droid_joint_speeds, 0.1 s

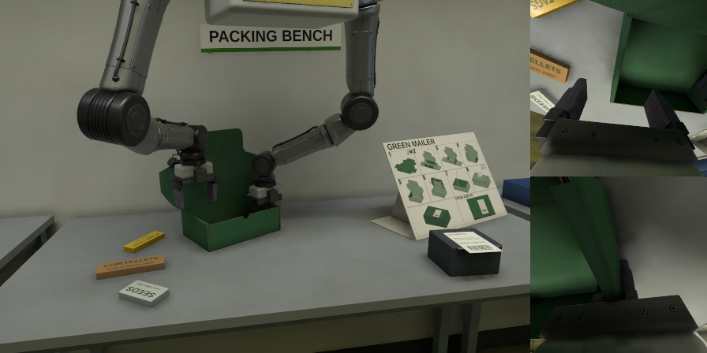R joints 4 13 -57 73 12 -65 41, 261 -69 831, 0 0 -100, 20 -98 0, 9. L joints -16 24 -36 108 9 -80 52, 213 168 937, 0 0 -100, 20 -98 0, 90. Torso joints 679. Base. Camera -803 417 1245, 88 -40 -24, -42 -91 -3

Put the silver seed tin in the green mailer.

[0.00, -0.01, 0.01, 0.04, 0.01, -0.03, 0.00, 0.91, -0.20, 0.17, 0.06, 0.12, 0.01, 0.13, 0.01, 0.04, 0.000, 0.000, 0.000, 0.00]
